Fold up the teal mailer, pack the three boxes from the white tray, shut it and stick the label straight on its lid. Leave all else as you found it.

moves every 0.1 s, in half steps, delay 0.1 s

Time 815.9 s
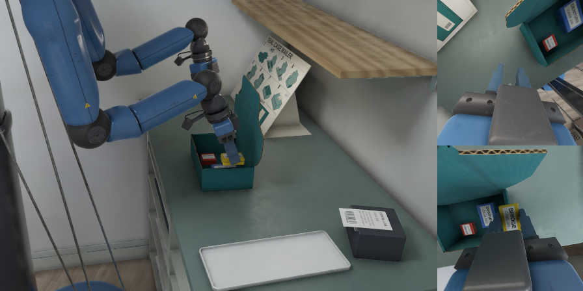C527 R519659540535593506518500402039e434617488 L501648617524596487446502416030e417614594

R494500607
R495498605
R495498605
R494506601
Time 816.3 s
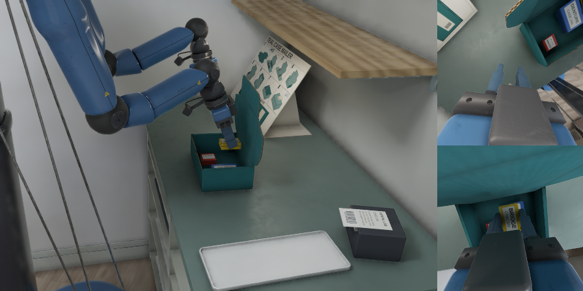C527 R518659564535593506518500402039e442613500 L501648617524596487446502416030e417614594

R494536580
R496568553
R499582525
R499578504
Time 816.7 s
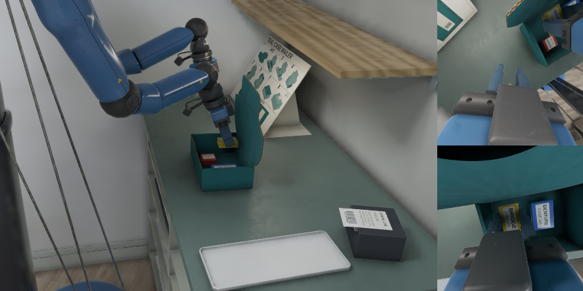C527 R517670580535593506518500402039e447608512 L501648618524596487446502416030e417614594

R499564496
R499544496500498500513
R501522498
R500508500
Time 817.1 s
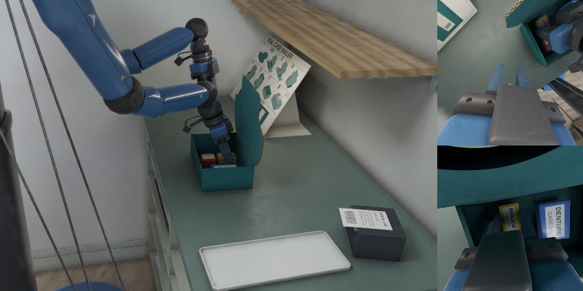C527 R517682579535593507519500402039e449606515 L501648617524596487446502416030e417614594

hold
hold
hold
hold
hold
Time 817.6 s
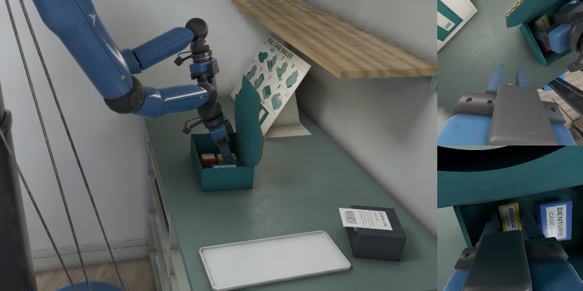C527 R517683579535593507519500402052e449606515 L501648617524596487446502416030e417614594

R500476500 L506488494501514498506
R500452500 L514476490499530496500
R500436500 L521468486500536494500
R499428496500496500500 L526462483500536494500
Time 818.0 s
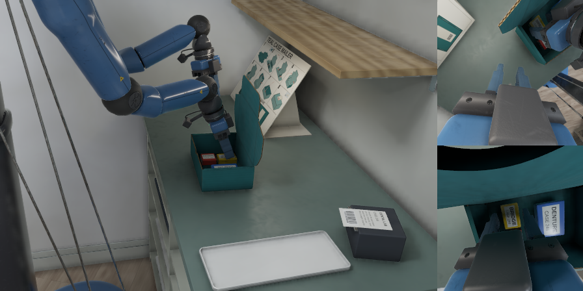C527 R517676579535593507519500402052e448607514 L503645616524596483434503425030e419614595

R500428481501484498500 L527458479500534494500
R502440461499470498500 L530458478500534494500
R502464440497464497500 L536462480499534496500
R503486423497464497500 L541468481499534496500
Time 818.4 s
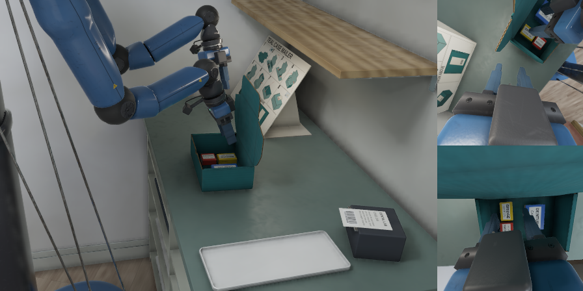C527 R517661574535593512535499406052e445610508 L510636611523595477417507445036e427611597

R503498417497464497500 L542480486500534494500
R502498419497462497500 L540492491500536494500
R502498419498462499500 L537498495500536494500
R502500419498464499484 L530500497500532494500
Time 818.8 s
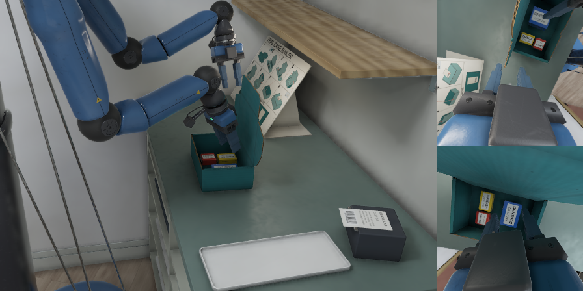C527 R517660556532593520560497420052e438615495 L519632609519594471405510470036e437606600

R500500418497464497500 L517500499499518496500
R500498418497464497500
R502496419497464497500 L498500499500500500500
R503492421497464497500
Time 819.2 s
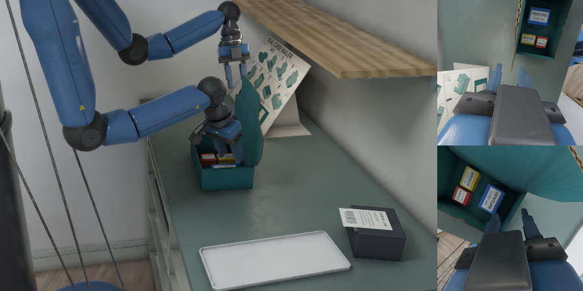C527 R518660537527592527579495439041e432617486 L523633609518593469403512481036e441603601

R509474436497464497500
R520452456497462497500
R525436479497462497500
R528428498496464499500
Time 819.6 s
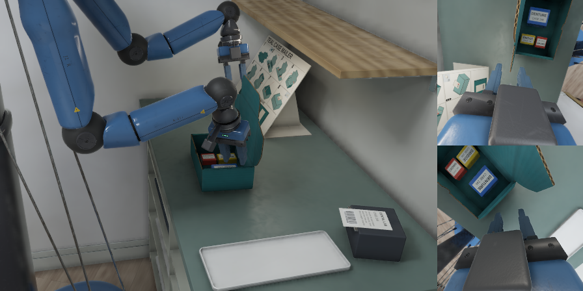C527 R521652525521592532593492464036e433617483 L522633608518593469403512481036e441603601

R531426508496464499500
R532428510497464497500
R541442515497464497500
R548460521498464499500
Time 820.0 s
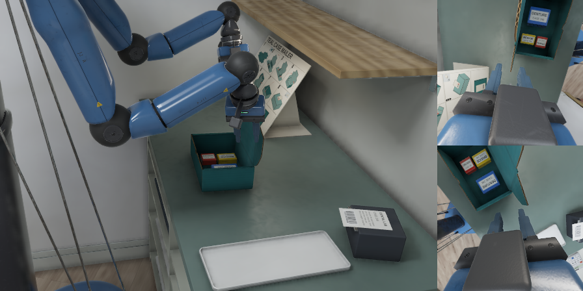C527 R528636526513593535599489492036e447614486 L523633608518593469403512481036e441603601

R547478523499464498500
R542494521499466498500
R523500513499480498500
hold
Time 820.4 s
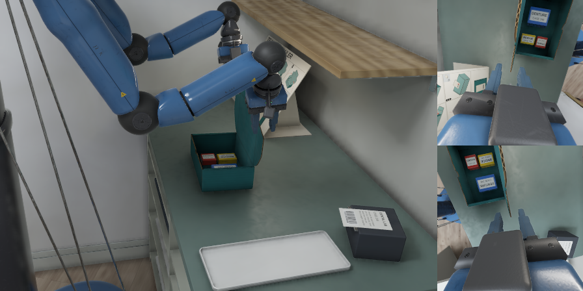C527 R538633531505593536598488518036e462608490 L523633608518593469403512481036e441603601

R498498499500500500500
hold
hold
R498526506 L501524490
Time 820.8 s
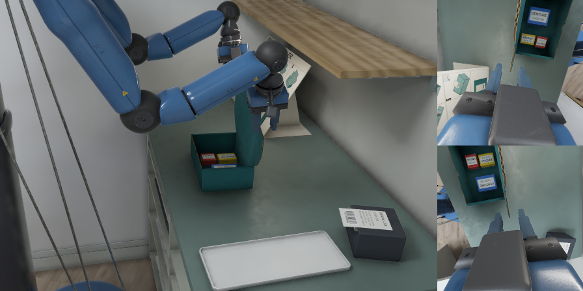C527 R537632531504593536597488519036e463607491 L522633608518593469403512481036e441603601

R498550514 L503548482
R495550517 L501550482
R493538515500500500473 L500538485500500500473
R488520507498500506500 L493520489498500506500
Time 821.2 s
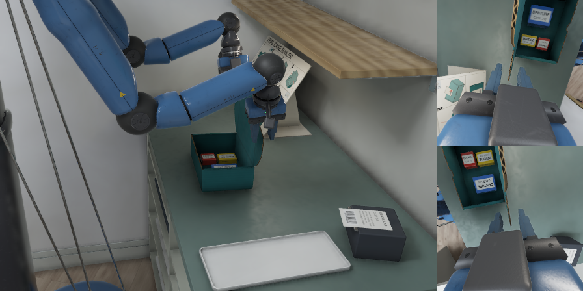C527 R537642534504593536598488519036e461608491 L523642605518593469403512481036e439605599

R484506499498500508464 L483506495499500510464
R482500497501500498500 L480500496501500498500
R480500496504500487500 L480500496502500486500
R487500496504500489500 L486498498502500488500
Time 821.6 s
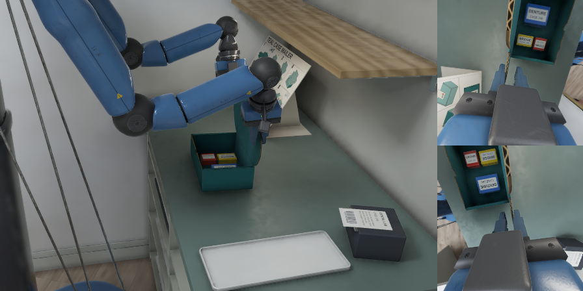C527 R534643534504593536598489519010e459609491 L520644604517593468402511481016e437606598

R492500498501502496500 L494498498501498496500
R496502499502516499500 L496502499498484499500
R494504500504530501500 L494504498496470499500
R489502501504536501500 L491502495494464498500
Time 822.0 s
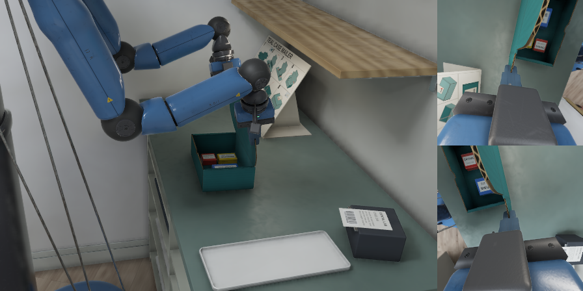C527 R532644534510592537598485510002e453612489 L518644603523592470405515473001e432609597

R487502500504536501500 L489502495494464498500
R485502500506536502500 L488502492494464498500
R487502502506538502500 L490502493494462498500
R488502505506538502500 L490502493494462498500
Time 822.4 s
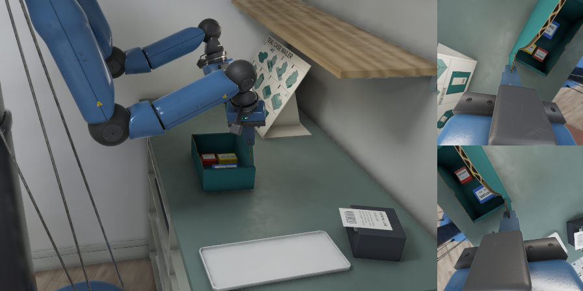C527 R529644534520591537597486482002e446614488 L516644602532591474416514447001e425612594

R488502505506536502500 L492502493494464498500
R488502505506536502500 L492502491494464498500
R488502507506536502500 L492502491494464498500
R488502507506536502500 L493502489494464498500
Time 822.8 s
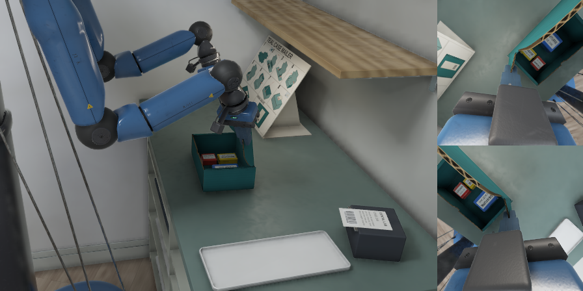C527 R527644535530589533588488455002e439616487 L514644601540590480435512425001e418615591

R489502507505536504500 L493502489494464500500
R491502508505536504500 L493500489494464500500
R491502510506536502500 L495502488496464499500
R491502510506536502500 L497502489494464498500
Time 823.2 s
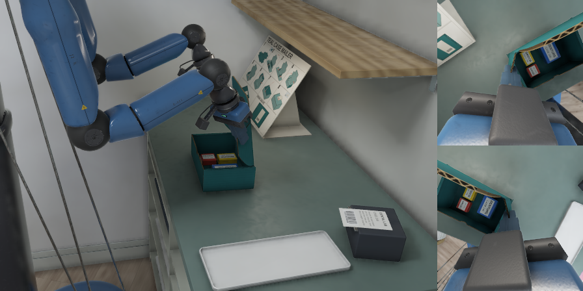C527 R524645536537589528572491431002e435617486 L512645598545589488459509409001e412616588

R491502510506536502500 L495502488494464500500
R493502510506536502500 L498500487494464500500
R493502510506534502500 L498500487494464500500
R495502511506534502500 L498500487496464501500
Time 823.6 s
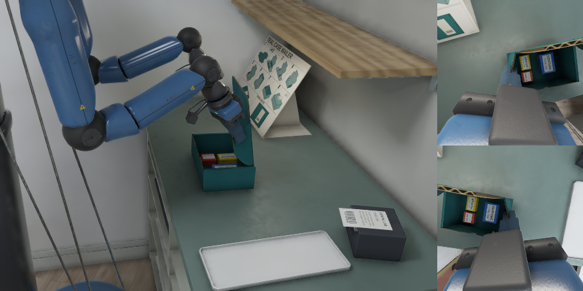C527 R523645538544588520550494414002e432617486 L511645596548588497486505401001e408617586

R494500513506536502500 L500500487496464501500
R496500513506536502500 L500500487494466500500
R496502513506534500500 L500502487494466498500
R491504510508532494500 L496504486497466491500
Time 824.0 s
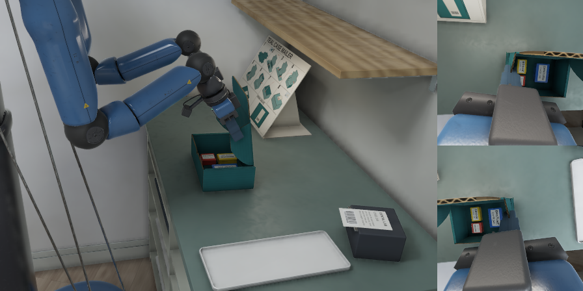C527 R521645541547588511524499403002e433617488 L511645593548587507514501401001e407617585

R485510508511528485500 L490510486497472482500
R478516504510518476500 L482516490499484475500
R473520498508506469500 L475520492503494470500
R473522494506500466500 L473522494506500466500
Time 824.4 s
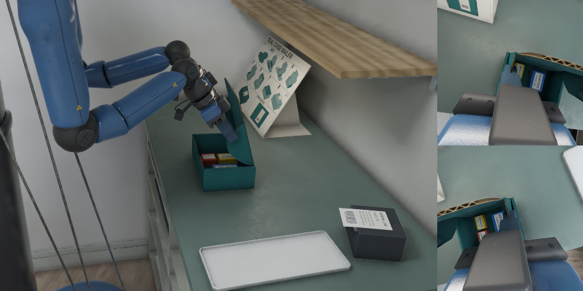C527 R518647542561579507507504400002e427618485 L509647591560579516531496405001e398618584

R476524495506498466500 L475524494506502466500
R480524496506500466500 L478524497506500468500
R482526497506500468500 L482526499506500468500
R485526495505498470500 L484526499508502469500
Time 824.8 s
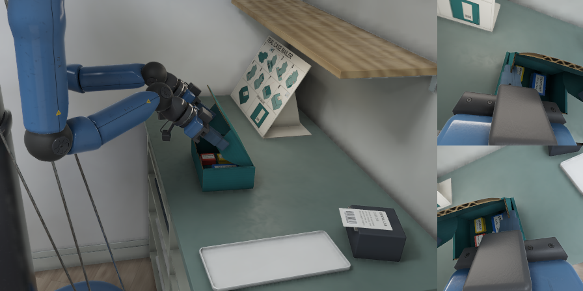C527 R513652541579560511509507401002e416618474 L503652590578560520529493405001e380617585

R485526495503498470500 L484526499509502471500
R487524496504498474500 L485524500506500475500
R490522497505500476500 L487522500505500476500
R492520498505502478500 L492520500505500478500
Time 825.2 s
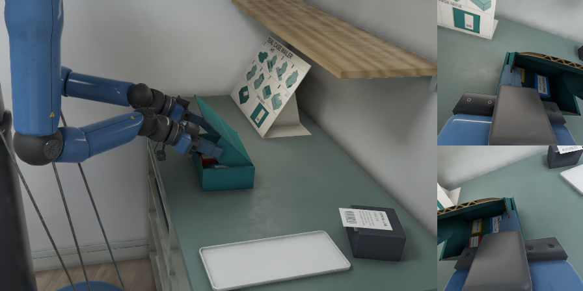C527 R510657540590540514512507401002e413617468 L500657590589540521526493404001e371615586

R495518496504500480500 L496516499504500480500
R497516497501500484500 L496514501505500485500
R497514497500500485500 L496514501504500487500
R499508498500500492500 L498508499502502492500
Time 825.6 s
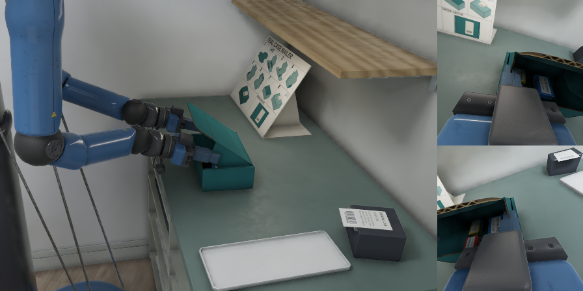C527 R508661540595526515514507401002e413617467 L499661589594526522524493403001e370615587

R502498499499498504500 L502498501501502504500
R504488499496498513500 L504488501500502515500
R506486500495498517500 L504484501499502518500
R506484500495498517500 L505484504499502516500
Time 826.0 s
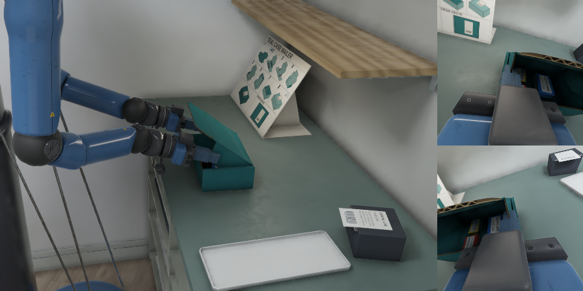C527 R509660540594530516515505401002e413617467 L499660590593531520523495403001e370615587

R507486498493498517500 L508484502501504517500
R509486499493496517500 L507484504501504517500
R508486500493496517500 L507484504502504515500
R509486499491496514530 L507484504502506515530
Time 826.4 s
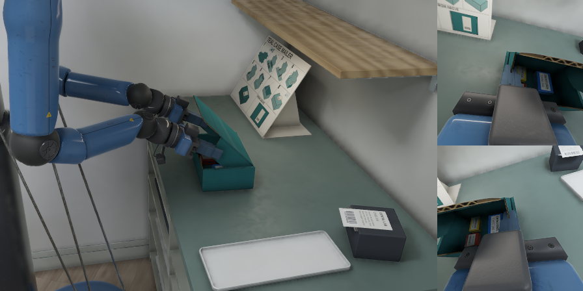C527 R510657539589543517517502402002e411617466 L500657590588544518521498402001e370615586

R511484499491492516500 L511484505503508518500
R513484498488490519500 L511482505504510520500
R509488499491492514500 L507486504502508513500
L504494501501504504500
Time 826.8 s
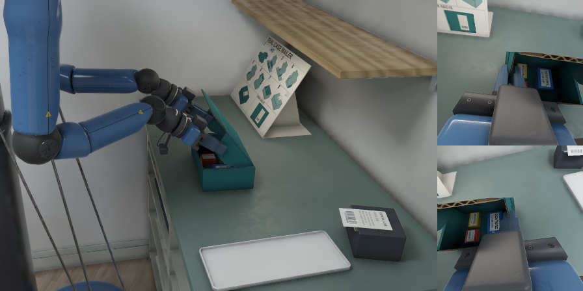C527 R512654539581556518523497403002e411617469 L502653591582556514515503401021e374616584

hold
R500500500
hold
hold
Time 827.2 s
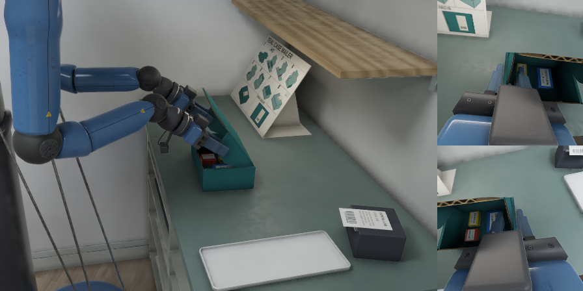C527 R512653539580557518524497403032e412617469 L502653591581557513514503401031e375616584

hold
R490492497 L492494500
R481486494498500499500 L482488499
R473480492492494500500 L474482496495504494500
R469476492487488500500 L470484495491508489468
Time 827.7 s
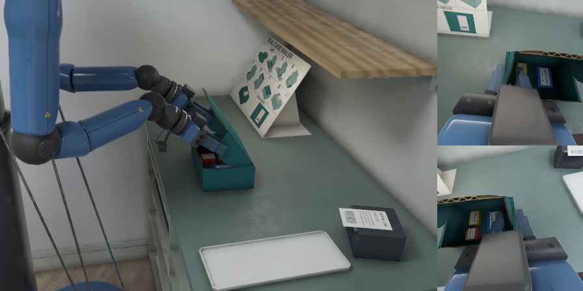C527 R511652538580557518524496403032e411617468 L500652591581557513514503401031e372616584

R465474491481482500500 L468500501487510488500
R466470494475476499500 L472516508488510486500
R472470502475478501500 L479526514488510486500
R478472510477480501500 L485530514489508488500
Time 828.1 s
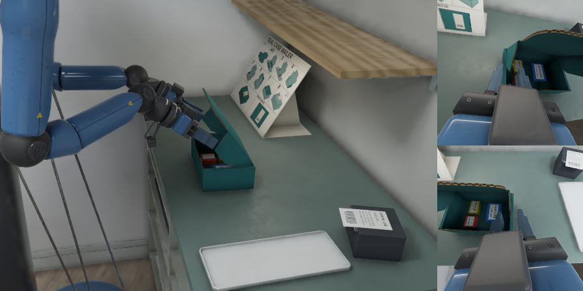C527 R503646537578559520537483409032e407616463 L494652591587549503507494400029e364613580

R482472517477480499500 L492528512489508488500
R487470523475478499500 L498528508488510486500
R489468528475478501468 L503526503488510486500
R488466532475476501500 L511520497491508487500
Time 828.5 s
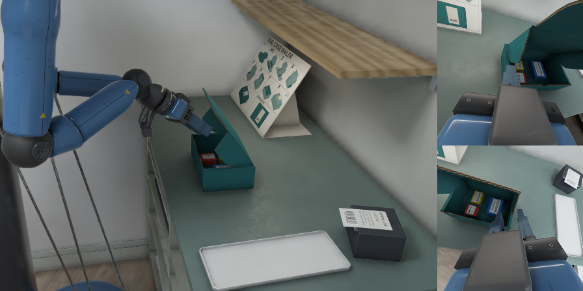C527 R499640540575563521551466421032e409616463 L492658594591541493499484401000e365613574

R487466534473476500500 L519514493493506489500
R490466532471476499500 L517514493
R489466534471474499500 L512514495
R489466534473474500500 L507512496
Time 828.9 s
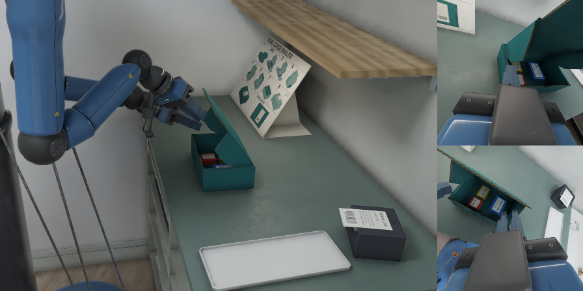C527 R496632547571567521564452440003e415617470 L495663593593533487494479402000e370614575

R489464534473476500500 L503510497
R491466535473476500500 L501510498
R495470536473476500500 L499514498
R503480539473476500500 L499518497
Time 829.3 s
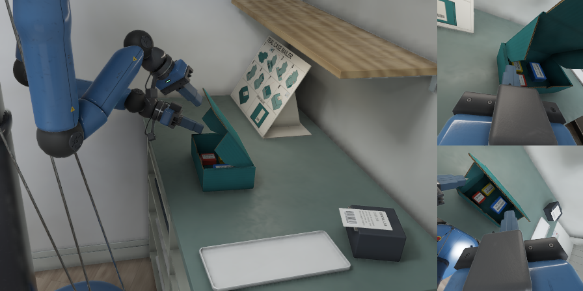C527 R494624555567572519573441465000e421618480 L496664593594533487494479402000e371615576

R511488539473476500500 L499522497
R518496537470474501500
R522502532470474501500
R521504525473476500500
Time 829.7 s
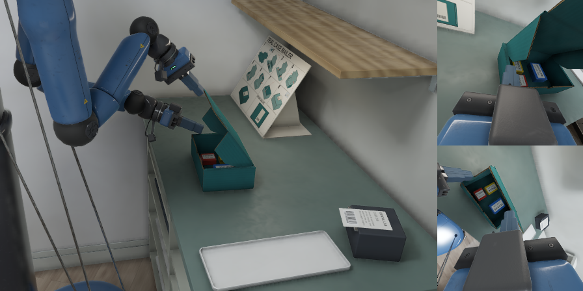C527 R495621563564575516577436493000e427617492 L496665593594531487494479402000e372615576

R516502517477478499500
R508500509487488500500
hold
hold
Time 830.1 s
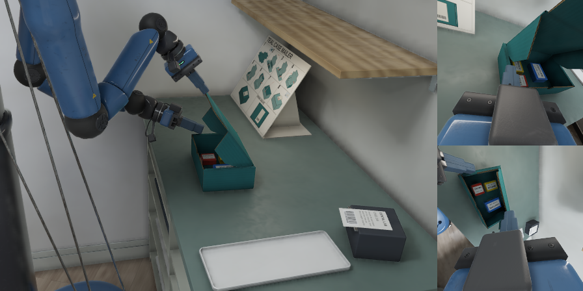C527 R498622568562578512576437515000e430616498 L496665593594531487494479402000e372615576

hold
hold
R506502500
R508502500
hold
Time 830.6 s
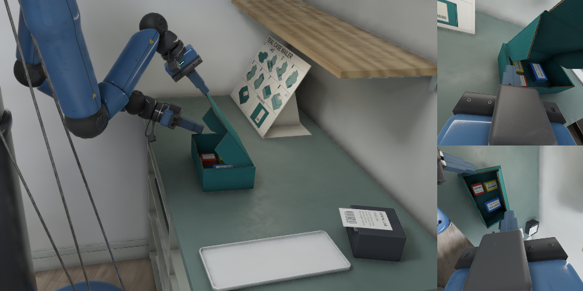C527 R498622568562578512576437515000e431616498 L496665593594531488494479402000e372615576

hold
R505514497
R507526498
R509522499
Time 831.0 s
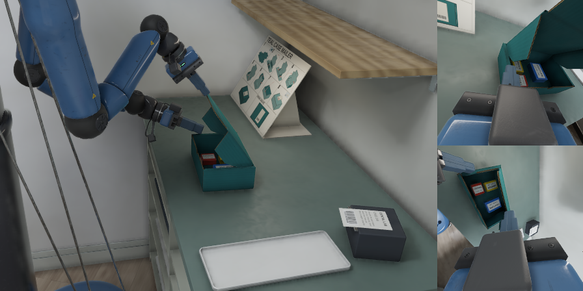C527 R499624567562578512576437515000e430616498 L496665593594531488494479402000e372615576

R505516497
R495522496
R485530495
R485534495
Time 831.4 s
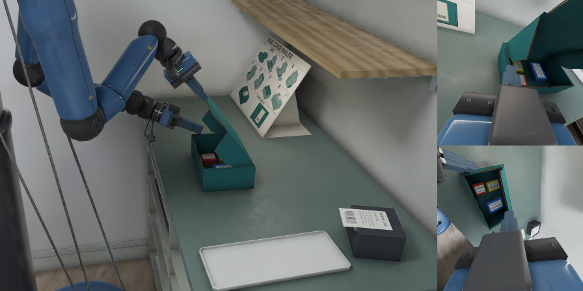C527 R497627567562578513576437515000e429616496 L495665593594531488494479402000e372615576

R487538496
R490542497
R494548500
R501554502
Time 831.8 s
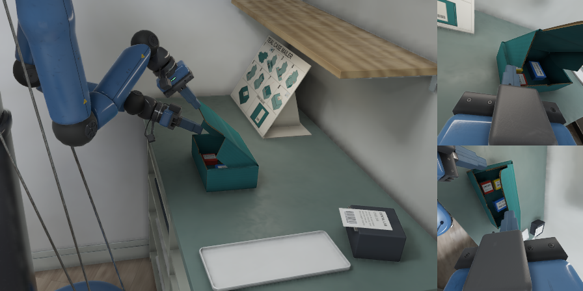C527 R492634565562578512576437515000e426617491 L496665593594531487494480402000e372615576

R509558505
R518558510
R528558513 L497516495
R540554512
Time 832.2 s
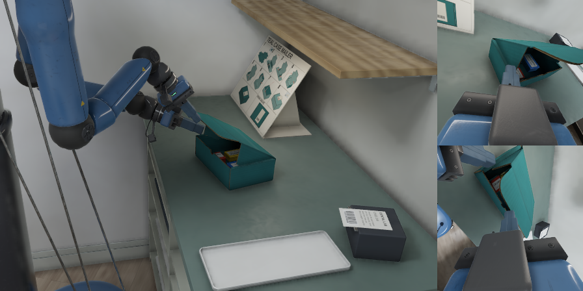C527 R493645566562578512576437515000e425618488 L496665593594531487494479402000e372615576

R543542511
R513508504
R476472497
R463450493
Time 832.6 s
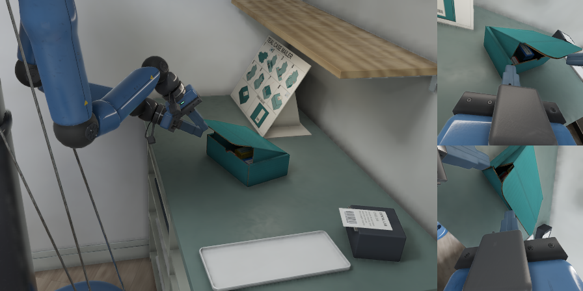C527 R498650567561578512577438515000e426618489 L496667593593533487494479402000e372615576

R467440492500500500500
R481440494498500508500
R496442499497500516540
R511442504495500522540
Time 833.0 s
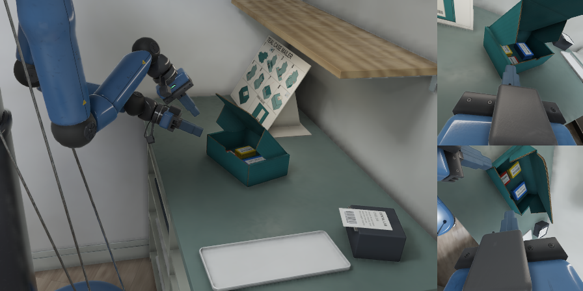C527 R491637565558580512579440516000e426617490 L495667592593533487493479402000e372615576

R517448505495500524540
R511468504495500515540
R502490501498500506526
hold
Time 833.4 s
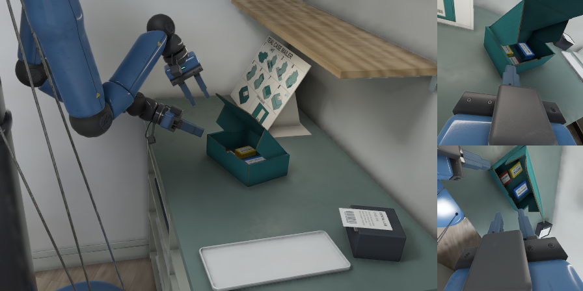C527 R494628566547588509586452518042e432615499 L496667593593534487494479402000e372615576

hold
hold
R502500501
hold
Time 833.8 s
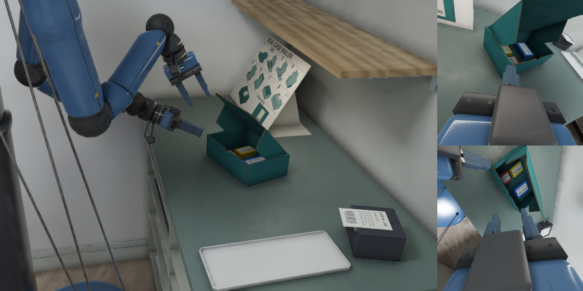C527 R494628566547588510586452517046e432615499 L496667592593533487493479402000e372615576

hold
hold
hold
hold
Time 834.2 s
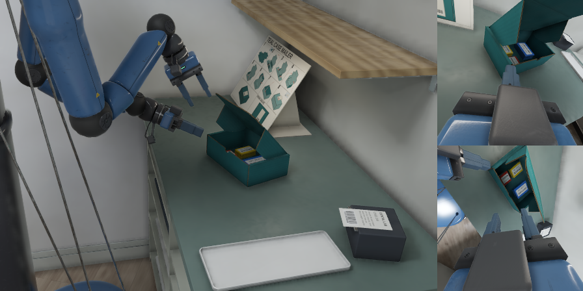C527 R494628566547588510586452517046e432615500 L496667593593534487494479402000e372615576

R498500499
R496500501
hold
hold
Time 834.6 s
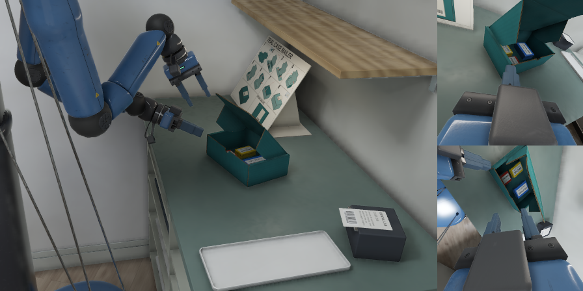C527 R493628566547588510586452517046e432615499 L496667592593534487494479402000e372615576

R506500500502494492460 L495486517504504501500
R512500502506490487460 L493472537510508503500
R516498501507488485460 L507466552519512508500
R520498502507488485500 L527464563524518511500
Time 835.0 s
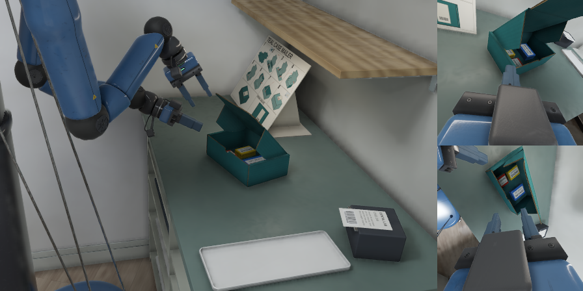C527 R495628567552584514582446520038e431616497 L495663598592536484490484402000e373615574

R524500503507488485469 L545470566525520514500
R526502504505488485500 L556476563527520515500
R525500506505488485500 L559478560527520515500
R525500506507488485500 L560476556527520513540
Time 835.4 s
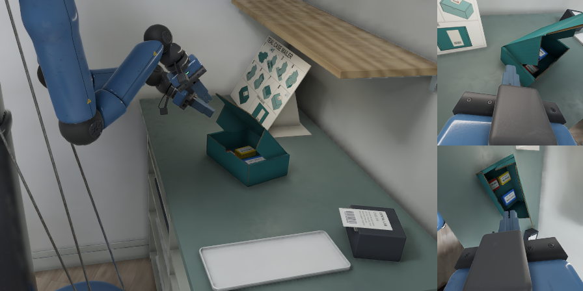C527 R500628567559577523573436525000e428617492 L505657612585549479475502403000e387618579

R524500503507488483500 L561476552526520512540
R523498501507488483500 L566478545526520512540
R522500503507488485500 L574484525527518513540
R522500503507488485500 L580490504527518515540
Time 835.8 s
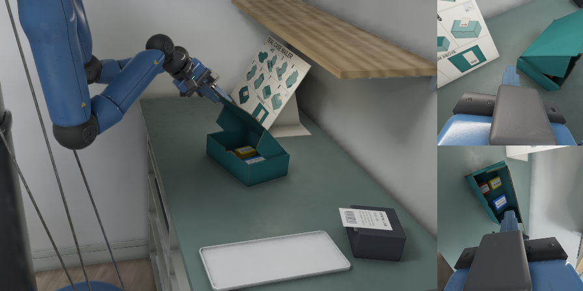C527 R506628568565568533562427528000e426618488 L520652623576561478460518410000e405617591

R518500501507488485500 L581498483527520515540
R518500501507488485500 L578502470526520512540
R516500503507488485500 L576504463526520512540
R510498501507490485500 L575504460527520513540
